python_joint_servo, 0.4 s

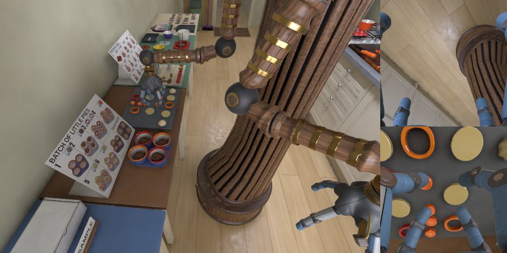R joints 15 -6 3 96 1 -90 -35, 473 -363 91, 1 1 -100, 95 31 1, 71, tips 0 -45 179, 45 0 179, 0 45 179, -45 0 179. L joints -23 26 128 120 -20 -103 53, 110 589 223, 0 0 -100, 97 -25 0, 195, tips 0 110 179, 110 0 179, 0 -110 179, -110 0 179. Torso joints 708. Base. Camera 580 623 841, -23 -66 -72, -94 34 -1
right.servo_j([0.263, -0.102, 0.045, 1.670, 0.018, -1.565, -0.619])
right.gripper.move(0.071)
right.move_thumb(0.000, -0.045, 0.179)
right.move_index(0.045, 0.000, 0.179)
right.move_middle(0.000, 0.045, 0.179)
right.move_ring(-0.045, 0.000, 0.179)
left.servo_j([-0.402, 0.451, 2.232, 2.100, -0.356, -1.798, 0.923])
left.gripper.move(0.195)
left.move_thumb(0.000, 0.110, 0.179)
left.move_index(0.110, 0.000, 0.179)
left.move_middle(0.000, -0.110, 0.179)
left.move_ring(-0.110, 0.000, 0.179)
torso.move(0.708)
base.move(0.000, 0.000, 0.000)

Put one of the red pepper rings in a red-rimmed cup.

right.servo_j([0.346, -0.108, 0.175, 1.653, 0.021, -1.548, -0.849])
right.move_ring(-0.045, 0.000, 0.178)
left.servo_j([-0.402, 0.451, 2.232, 2.100, -0.357, -1.797, 0.923])
